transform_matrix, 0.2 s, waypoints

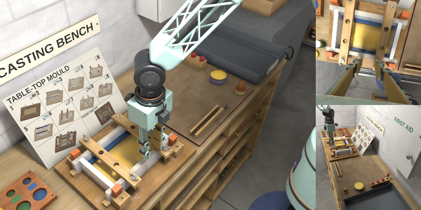R 531 492 147, -1 0 -100, 3 -100 0, 48. Camera 85 977 996, 47 -54 -70, -76 -65 0
matrix: 1.000 0.030 -0.007 0.531 0.030 -1.000 -0.001 0.492 -0.007 0.000 -1.000 0.147; gripper: 0.048

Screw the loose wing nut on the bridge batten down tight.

matrix: 0.993 0.117 0.002 0.535 0.117 -0.993 -0.004 0.475 0.001 0.004 -1.000 0.147
